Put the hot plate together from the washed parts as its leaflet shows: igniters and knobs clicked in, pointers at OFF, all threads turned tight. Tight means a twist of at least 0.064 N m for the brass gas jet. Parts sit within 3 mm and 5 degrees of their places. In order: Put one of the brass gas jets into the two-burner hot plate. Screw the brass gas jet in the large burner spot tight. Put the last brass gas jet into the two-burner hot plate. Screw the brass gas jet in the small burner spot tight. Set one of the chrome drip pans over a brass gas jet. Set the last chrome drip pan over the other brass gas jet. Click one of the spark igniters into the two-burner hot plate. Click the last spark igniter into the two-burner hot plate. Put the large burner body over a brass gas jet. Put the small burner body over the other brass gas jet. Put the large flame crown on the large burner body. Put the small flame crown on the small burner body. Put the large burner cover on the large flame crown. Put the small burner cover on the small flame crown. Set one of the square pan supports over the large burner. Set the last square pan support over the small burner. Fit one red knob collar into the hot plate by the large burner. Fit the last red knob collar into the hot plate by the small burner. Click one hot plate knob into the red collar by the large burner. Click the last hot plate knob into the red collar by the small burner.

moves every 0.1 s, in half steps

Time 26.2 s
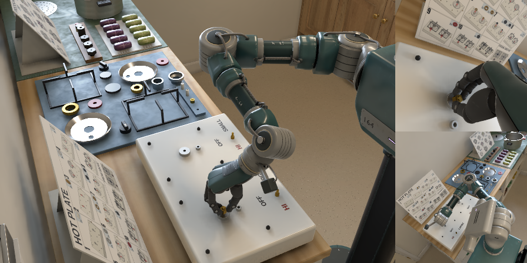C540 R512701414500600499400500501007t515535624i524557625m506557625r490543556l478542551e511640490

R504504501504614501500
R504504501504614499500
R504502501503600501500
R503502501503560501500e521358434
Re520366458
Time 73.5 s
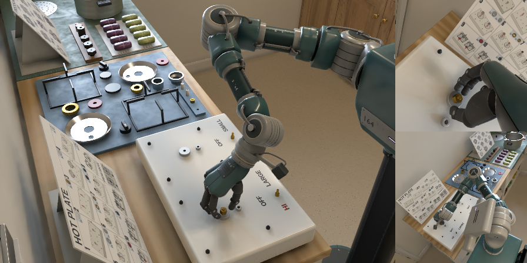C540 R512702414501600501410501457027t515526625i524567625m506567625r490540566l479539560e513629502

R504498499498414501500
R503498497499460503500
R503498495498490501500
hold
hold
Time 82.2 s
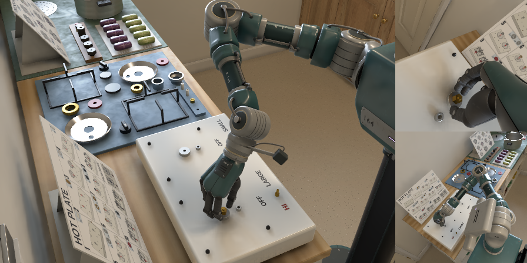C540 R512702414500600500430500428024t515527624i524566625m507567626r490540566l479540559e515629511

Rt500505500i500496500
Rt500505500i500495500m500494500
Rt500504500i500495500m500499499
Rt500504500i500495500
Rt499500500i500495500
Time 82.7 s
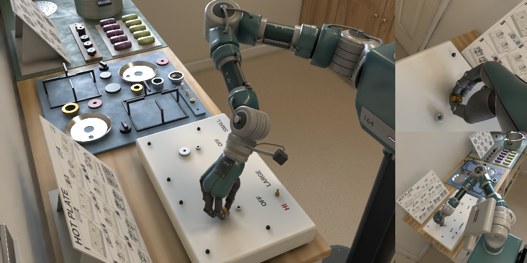C540 R512702414500600500430500428015t515533625i524561626m507565626r490540566l479540559e515629511

Rt500505498i499497499m499495498
Rt501514495i498493497m499490497r500500497l500500498
Rt502523491i497489495m499486495
Rt503524490i498488495m499485494r500500497l500500497
Rr500500497
Rr500500497l501500498
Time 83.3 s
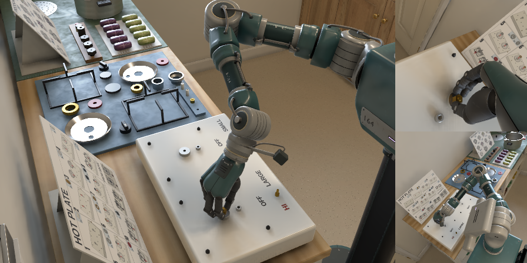C540 R512702414500600500430499428013t515535624i524560625m506564626r490540563l479540557e515629511

Rr500500497l501501498
Rr500500497l500501498
hold
Rr500501497l500500498
R502500499502504499500
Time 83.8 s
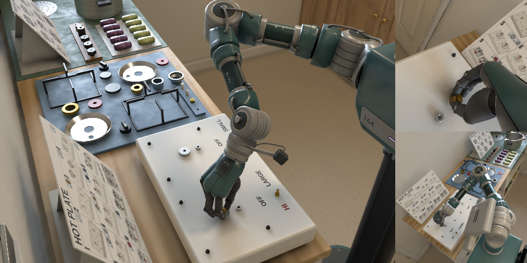C540 R512702414500600499430499428013t515535624i524561625m506564626r491541558l479541553e515629511

R502498499502516499500l500501498
R503498501502530499500
R503498501502542499500r499501499l500501499
R503498501503546501500e491498459
R504498499501546502500
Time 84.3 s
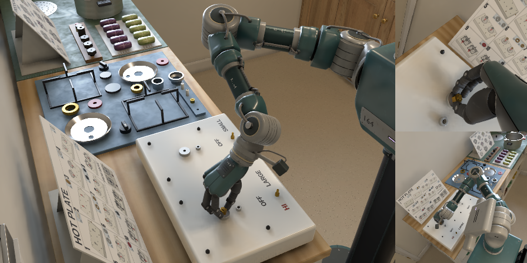C540 R512702414500600500412500453011t513535623i525560625m505563626r490542556l478542551e514629505

R503498497500546500500r500502499
R503498497502548499500
R504496499502548499500e494498449
R504498499502548499500
R504498499503544501500t508521492m500487494
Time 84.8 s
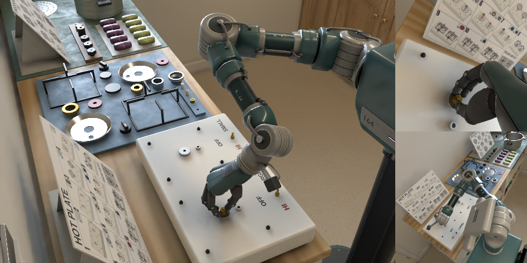C540 R512702414500600499400500494010t508536623i525559625m506564626r490543556l478542551e512630493

R504498501503528501500t508514495i498493497m500491495r500499502l500499501
Rt508500500i498502500m500498498r500498506l501497503
Rt508490502i499507500m500503499r500499506l501498507
Rt507489502i499508501m500504500r500498508
Rt505489502l500500504
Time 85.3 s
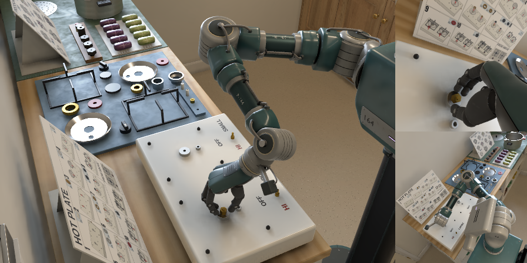C540 R512702414499600500400499502024t515528624i524567625m506567625r490541564l479539558e512631489

R501500496t501495500
Rt500499500l500500501
Rt499501500l500500501
hold
hold
R502488499
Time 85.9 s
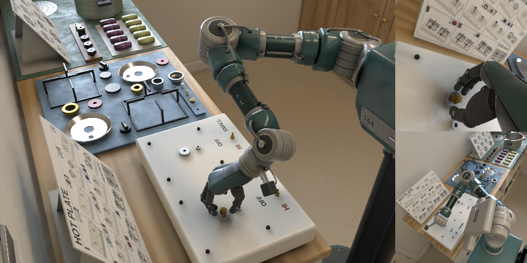C540 R512702414500600500400500502028t515525625i524568626m506568626r490540566l478539559e512631489

R504476499
R506464498500494500500
R508460499500484500500t500499500i500502500m500502500
R515468499500470500500e506480530
R518482498500458500500e506484538
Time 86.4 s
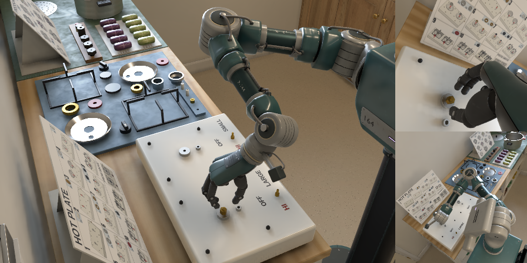C540 R514693414499600500401500487030t515525625i524570626m506570626r490540566l478539559e512626493

R520496498499452498500t500499500e506494544
R520500498499448498500e506500551
R520500496498446501500e507504548
R518500492498446501500e508504544
R516502492500446500500e508504544
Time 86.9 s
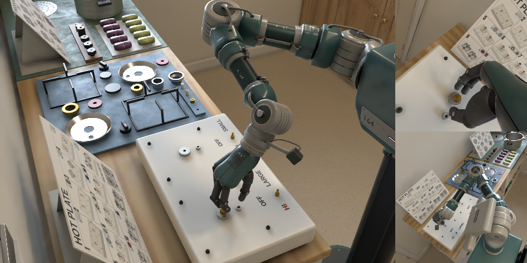C540 R518693413499600500418500443031t515524625i524570626m506570626r490540566l478539559e514626504

R516502492499446498500e509506541
R520500496499446498500e510502543
R523500499498446501500e511500541
R526500502498446501500
R529502505499446498500
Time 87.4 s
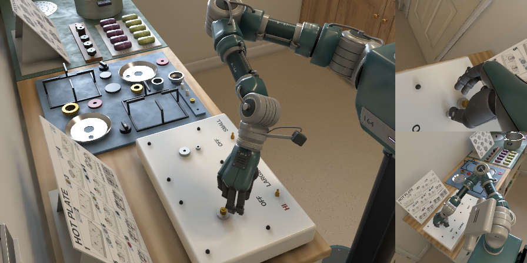C540 R523694413499600500451500413031t515524625i524570626m506570626r490540566l478539559e516626513

R529502505499446498500
R528502503500446500500
R528502501500446500500
R525504498498446501500e502494506
R523504499498446501500
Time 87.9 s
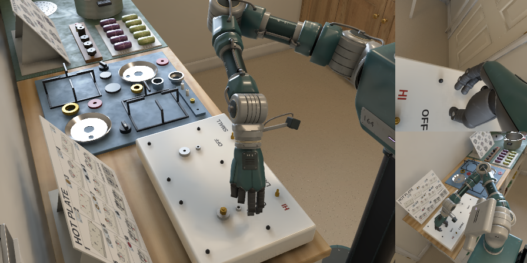C540 R530695414500600500503500400031t515524625i524570626m506570626r490540566l478539559e518625517

R523504499500446500500
R523504499500448500500
R521506499500452500500
R518504498500464500500
R512502498500476500500
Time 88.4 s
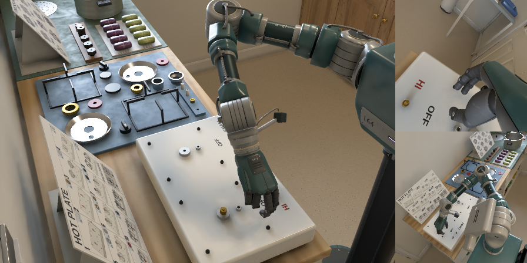C540 R534696414500600500542500409031t515524625i524570626m506570626r490540566l478539559e516629514

R508500498500488500500
hold
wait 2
B500499500
B500496500
B500491500
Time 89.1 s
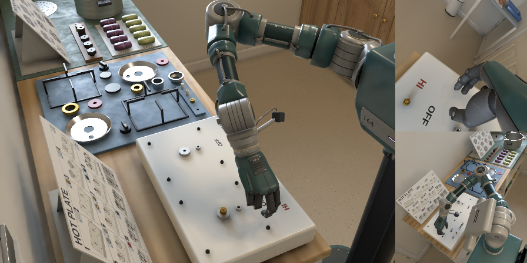C540 R534696414500600500545500411031t515524625i524570626m506570626r490540566l478539559e516630514

B500486500
B500481500
B500477500
B501472500
B501468500
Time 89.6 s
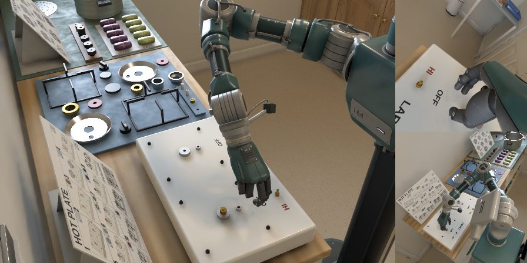C540 R530696423500600500545500411031t515524625i524570626m506570626r490540566l478539559e511630523

B501464500
B500461500
B500458500
B500455500
B501452500
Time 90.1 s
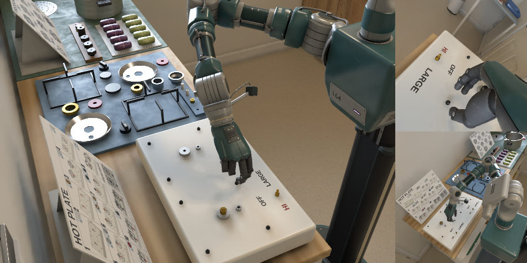C540 R521696442500600500545500411031t515524625i524570626m506570626r490540566l478539559e502630542

B501449500
B501447500
B500445501
B501443501
B501442500
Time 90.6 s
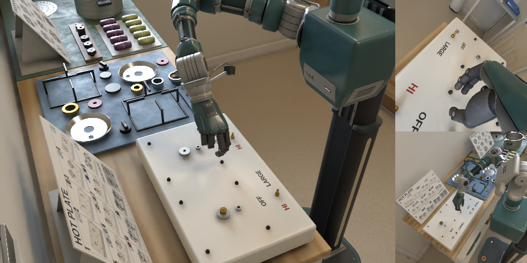C540 R509696465500600500545500411031t515524625i524570626m506570626r490540566l478539559e489630567

B501442500
B500442500
B500442500
B501442500
B501443500
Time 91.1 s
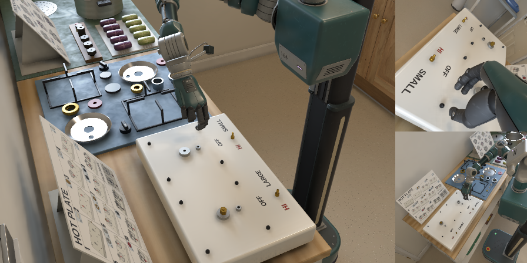C540 R495696495500600500545500411031t515524625i524570626m506570626r490540566l478539559e476630595

B501444500
B501446500
B501448501
B500450501
B500453500
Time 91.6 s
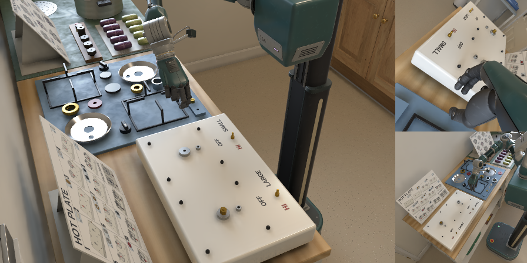C540 R482696520500600500545500411031t515524625i524570626m506570626r490540566l478539559e463630620

B501456500
B501460500
B500463500
B500467500
B500471500
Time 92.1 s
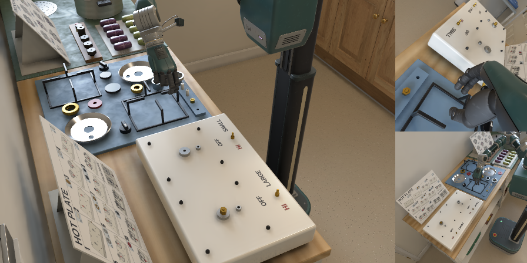C540 R473696539500600500545500411031t515524625i524570626m506570626r490540566l478539559e454630638

B501475500
B500480500
B500484500
B500489500
B500493500
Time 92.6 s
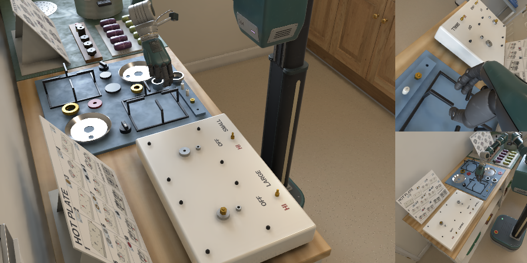C540 R468696548500600500545500411031t515524625i524570626m506570626r490540566l478539559e449630647

hold
hold
hold
R506500500500492500500
R508500499500484500500
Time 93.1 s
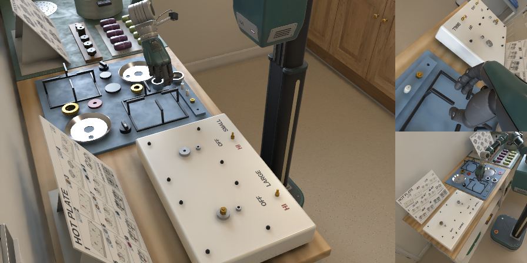C540 R469696548500600500547500412031t515524625i524570626m506570626r490540566l478539559e449631648

R512502498500470500500
R518502496500460500500
R522504497500452500500
R524504496500448500500e489514461
R525502498500446500500
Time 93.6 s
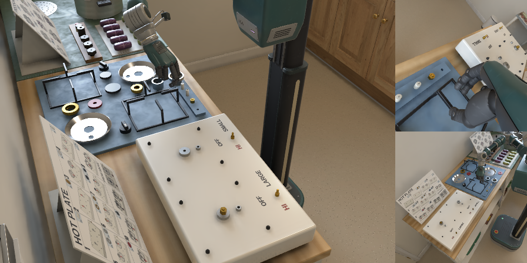C540 R473697548500600500575500434031t515524625i524570626m506570626r490540566l478539559e447635641

R524502496500446500500
R522504497500446500500
R522504497500446500500e493508452
R525502498500446500500
R525502498500446500500
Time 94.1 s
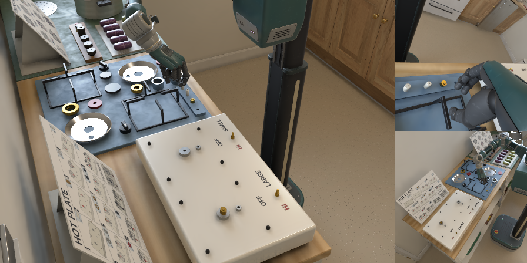C540 R477698548500600499596500473031t515524625i524570626m506570626r490540566l478539559e445638629

R524504496500446500500
R522504497500446500500e499506446
R522504497500448500500e501502445
R524504496501448502500e503500444
R524504496501446502500e505502444
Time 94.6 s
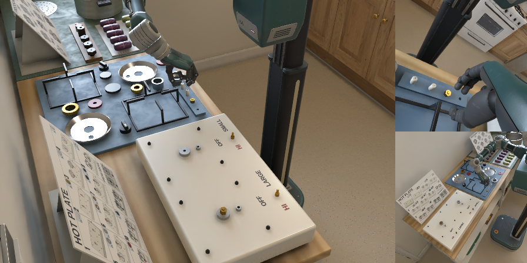C540 R483699547500600499598500522031t515524625i524570626m506570626r490540566l478539559e445639615

R523504499500446500500e506502448
R523508499502446499500e508504447
R523516499502448499500e510504446
R522526497500450500500
R520532498500454500500
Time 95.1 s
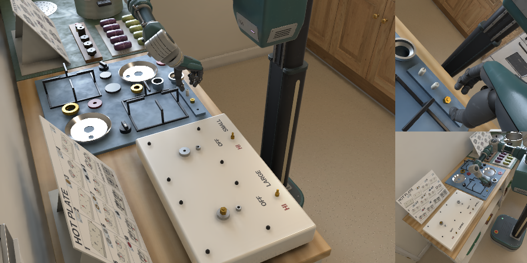C540 R489703547501600500573500569031t515524625i524570626m506570626r490540566l478539559e447640601

R516530499501464502500
R512520498501478502500
R508510499500490500500
R504504499500496500500
R502500499
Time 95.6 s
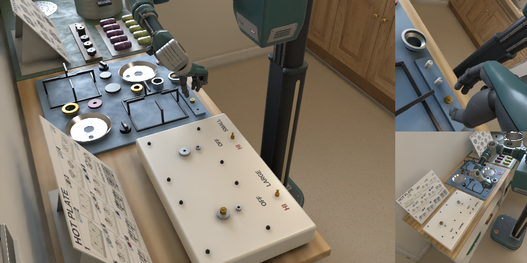C540 R491707547500600500559500581031t515524625i524570626m506570626r490540566l478539559e449643596

hold
hold
hold
R505504503
R506508504500502500500
R507516508
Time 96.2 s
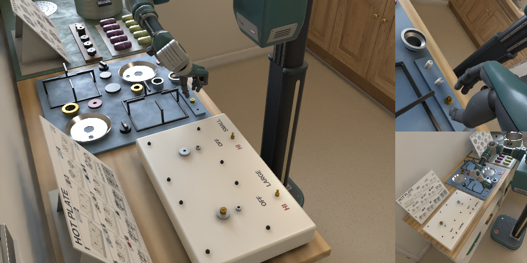C540 R491709547500600500559500581031t515524625i524570626m506570626r490540566l478539559e449644596

R505522509500502500500
R504532505
R503538501e502518499
R504532499e503512495
R502520499t500504500i500495500m500497500
